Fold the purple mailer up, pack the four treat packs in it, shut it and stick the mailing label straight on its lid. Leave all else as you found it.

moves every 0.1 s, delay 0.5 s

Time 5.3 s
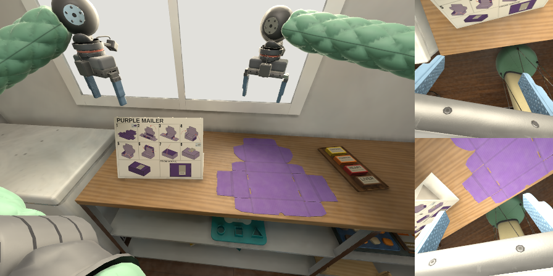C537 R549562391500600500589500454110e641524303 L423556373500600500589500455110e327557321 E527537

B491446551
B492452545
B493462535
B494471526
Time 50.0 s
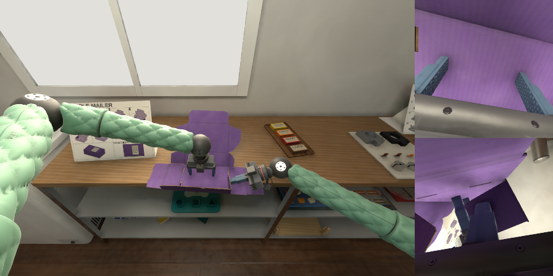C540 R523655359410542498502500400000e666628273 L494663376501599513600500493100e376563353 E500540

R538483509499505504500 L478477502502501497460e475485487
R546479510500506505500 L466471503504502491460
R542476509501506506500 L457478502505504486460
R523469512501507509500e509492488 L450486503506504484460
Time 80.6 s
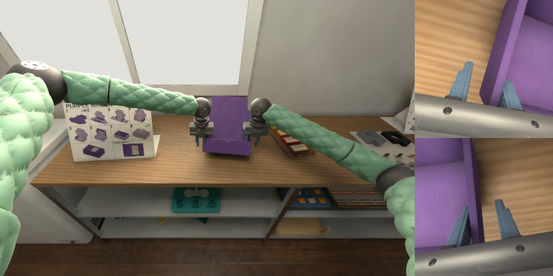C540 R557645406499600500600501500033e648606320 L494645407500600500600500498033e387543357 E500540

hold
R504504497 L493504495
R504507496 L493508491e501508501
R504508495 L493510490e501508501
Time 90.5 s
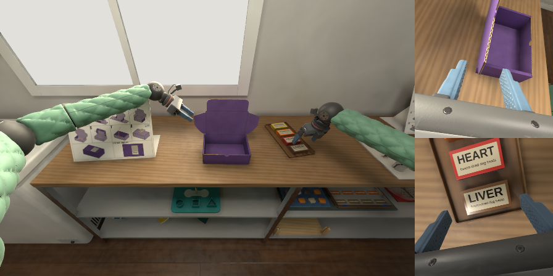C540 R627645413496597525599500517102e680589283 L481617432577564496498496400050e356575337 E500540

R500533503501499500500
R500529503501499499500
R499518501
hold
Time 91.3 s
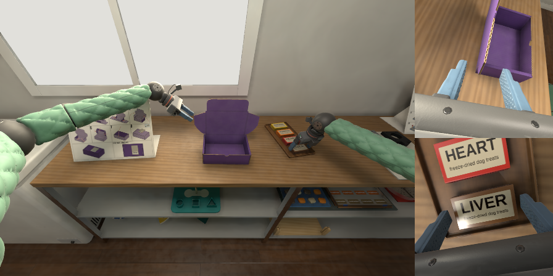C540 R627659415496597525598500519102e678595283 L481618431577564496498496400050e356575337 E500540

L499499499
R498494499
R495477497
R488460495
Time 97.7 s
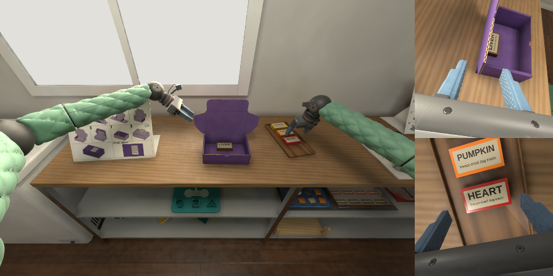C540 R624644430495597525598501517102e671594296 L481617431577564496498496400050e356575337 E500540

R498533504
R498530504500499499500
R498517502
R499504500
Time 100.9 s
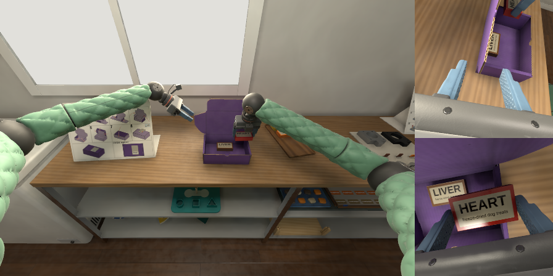C540 R544634414500597526600499501089e645606323 L482618431577564496498496400050e357575337 E500540

hold
hold
hold
R500499499
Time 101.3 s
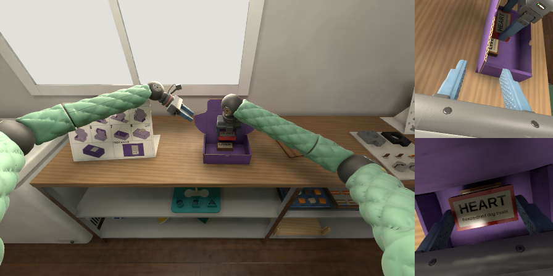C540 R525639420502597525600499498089e627610335 L482618431577564496498496400050e357575336 E500540

hold
R501499499
R502499499
hold
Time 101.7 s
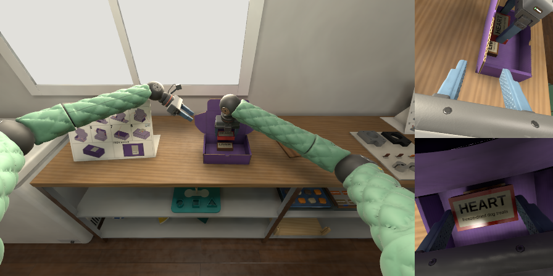C540 R525639420501597526600499498089e626610335 L482617431577564496498496400050e356575336 E500540

hold
hold
R501521499
R501542499
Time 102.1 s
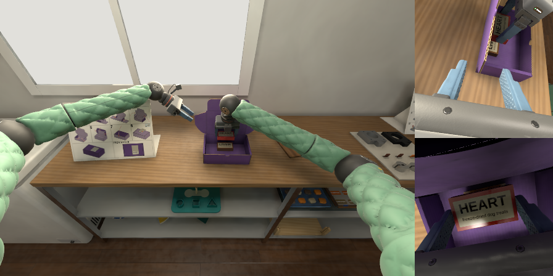C540 R525639420501597526600499498089e627610335 L482617431577564496498496400050e357575336 E500540

R500537498
R500519498500500500513
R501506499
hold
hold
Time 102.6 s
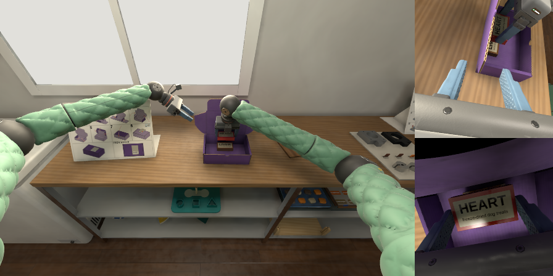C540 R526643420501597526600499498089e627612334 L482617431577564496498496400050e357575336 E500540

R500495498
R500475495e499490506
R504456492e503483508
R519458491e515484500
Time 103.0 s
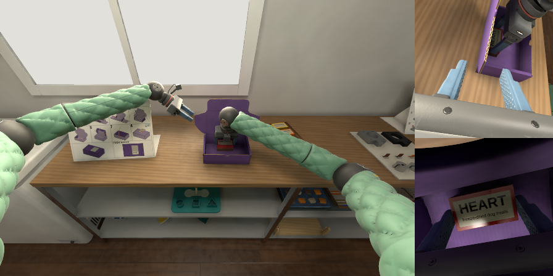C540 R525654420502597525600499498101e626617332 L482617431577564496498496400050e357575336 E500540

R537473491500498500500e526488489
R550486494500497500500e533490481
R554495495500497500500e535491477
R555499496500497501500
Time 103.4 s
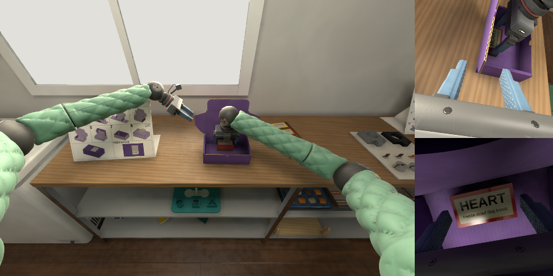C540 R525647419502597526600499498102e628612333 L482618431577564496498496400050e357575336 E500540

R555499497500497500500
R555500499500497500500
R555501502500497500500
R555502505500497500500
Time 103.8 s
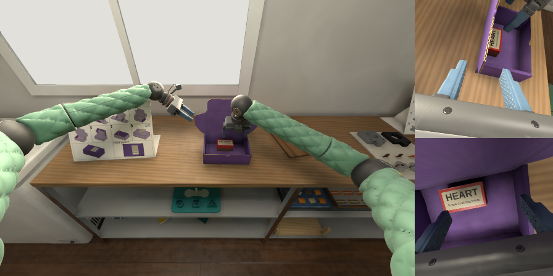C540 R539637416501597526600499500102e639608328 L482617431577564496498496400050e357575336 E500540

R553503508500497500500e519489483
R551503516500497500500
R548503524500496499500
R544504531500496499500
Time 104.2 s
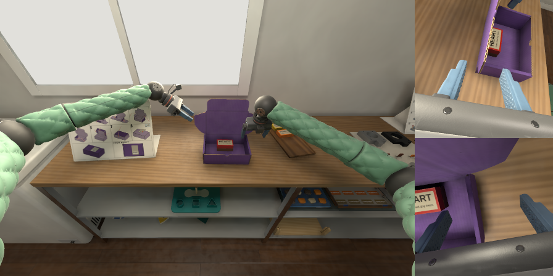C540 R563637415499597526600500505102e654604315 L482617431577564496498496400050e356575337 E500540

R539503534500497500500
R540504535
R539505534501499500500
R541505533501498499500
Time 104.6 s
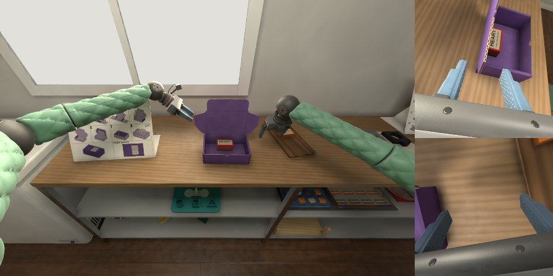C540 R586639420498597526600500510102e664598305 L481617431577564496498496400050e356575337 E500540

R540504530e486497519
R524502518
R507499505
hold
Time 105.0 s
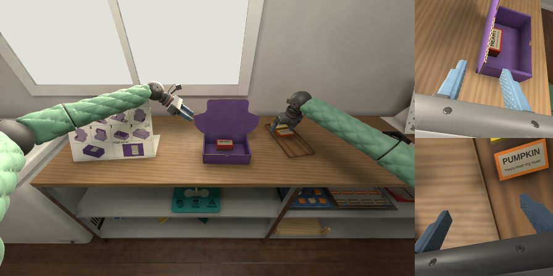C540 R608642436496597525599500515102e663597308 L481617431577564496498496400050e356575337 E500540

R498497499
hold
hold
hold
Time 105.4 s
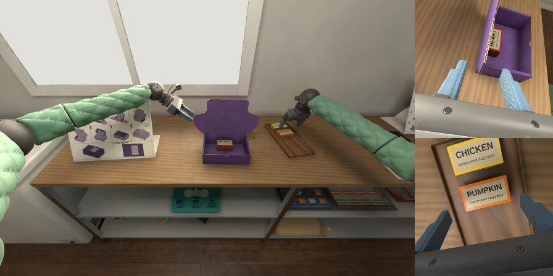C540 R621645446496597525599500516102e661596311 L481618431577564496498496400050e356575336 E500540

R498497500
hold
hold
R499498498
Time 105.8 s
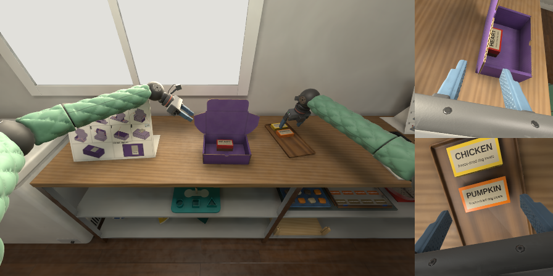C540 R621645447497597525599499516102e661596311 L481617431577564496498496400050e356575336 E500540

hold
R499506500500499500500
R499520503500498501500
R499530505
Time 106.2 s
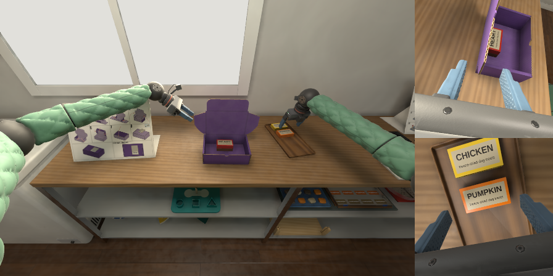C540 R621644447497597525599499516102e661596311 L481618431577564496498496400050e356575336 E500540

R499532505500498501500
R498524503
R499510501
R499500499
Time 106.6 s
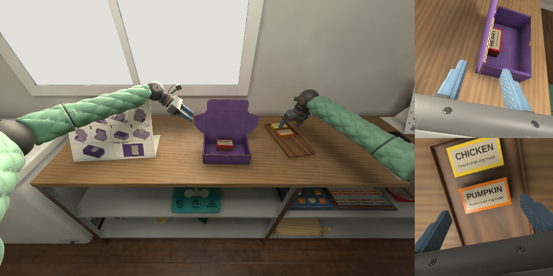C540 R621649448496597525598500518102e660598312 L481617431577564496498496400050e356575337 E500540

hold
R499498498501500500486
hold
hold
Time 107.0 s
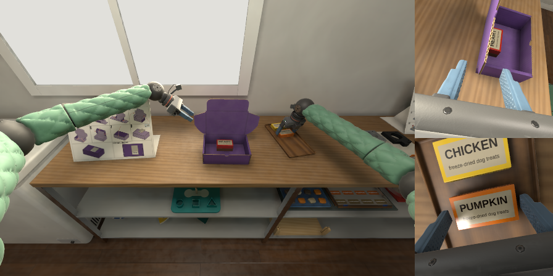C540 R621659449494597525598501520102e657602312 L481618431577564496498496400050e356575336 E500540

hold
hold
hold
R497486496
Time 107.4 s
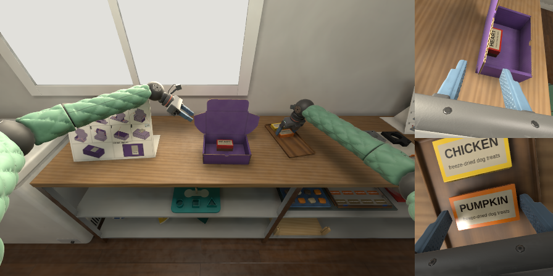C540 R621659449494596526598501520102e658602312 L481617431577564496498496400050e356575336 E500540

R494465490
R484458482500501500500e505488501
R469470472
R459481466500502500500
R456486464499502500500
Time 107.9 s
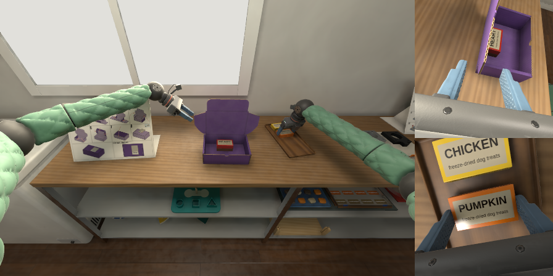C540 R620658449494596526598501520089e658602311 L481618431577564496498496400050e356575336 E500540

R457486464499502500500
R457487463500503500500
R458487464500503500500e497503502
R455486465499503500500e494503507
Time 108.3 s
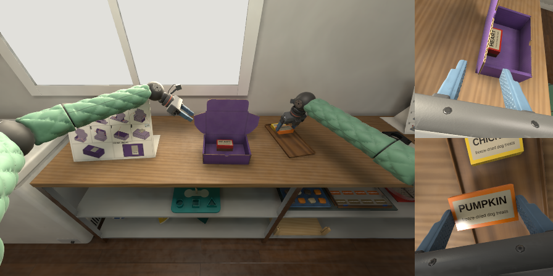C540 R611646440495596526598500518089e662598309 L481617431577564496498496400050e356575336 E500540

R452486469499503500500
R448488476500504501500
R447490483500504501500
R445493487499503500500
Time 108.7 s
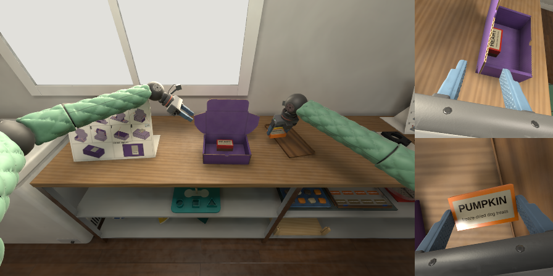C540 R593640425496596526599500514089e665598305 L481618431577564496498496400050e356575337 E500540

R443494489500503500500
R444496490500503500500e464512531
R444499489500504500500e463511530
R444501489500504500500
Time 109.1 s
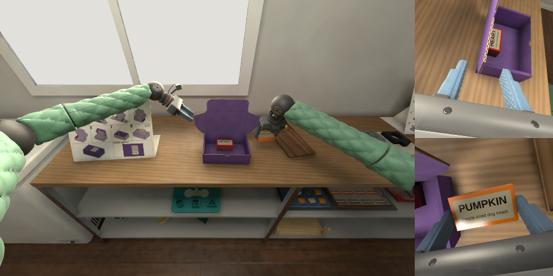C540 R569635412497596526600501508089e660601310 L482617432577564496498496400050e356575337 E500540

R449506491500503500500
R454512495500503501500
R468512498
R486506499500501500500
